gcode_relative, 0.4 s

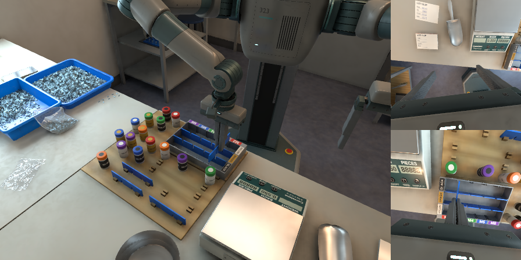R 568 -72 74, 0 0 -100, -24 -97 0, 2. L 608 310 237, 0 0 -100, 0 -100 0, 128. Base. Camera 1166 76 689, -69 -27 -67, -36 93 0

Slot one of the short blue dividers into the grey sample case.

T1 G91 G1 X-0.8 Y0.2 Z-7.8 A0.3 B1.8 C0.0 S0.2
